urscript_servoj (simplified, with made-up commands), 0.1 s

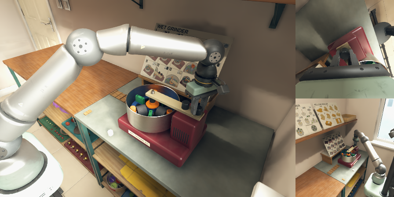R joints 21 48 -34 58 25 81 -114, 562 -392 1072, 0 0 -100, -90 43 0, 29. Torso joints 538. Base. Camera 64 -556 1494, 62 50 -60, 63 -78 0
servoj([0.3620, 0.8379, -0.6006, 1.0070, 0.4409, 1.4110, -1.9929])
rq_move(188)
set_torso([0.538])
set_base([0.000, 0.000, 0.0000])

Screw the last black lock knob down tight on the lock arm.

servoj([0.3411, 0.8398, -0.6397, 1.0194, 0.4670, 1.4036, -1.7808])
rq_move(255)
